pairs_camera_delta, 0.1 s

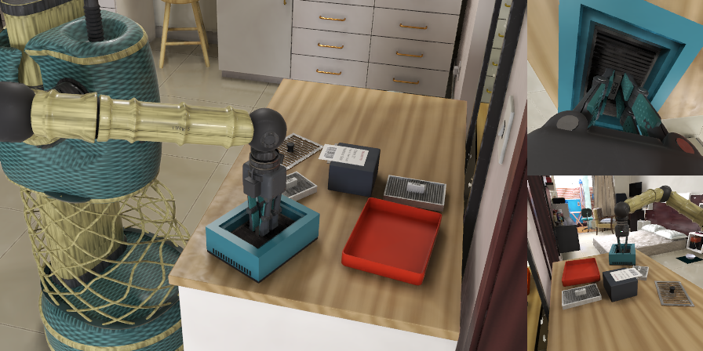R 0 101 1441, -1 83 55, 75 37 -55, 16. Camera 943, 1 -84 -55

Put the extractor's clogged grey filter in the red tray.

position x=+0 y=-2 z=+0 grip=-16
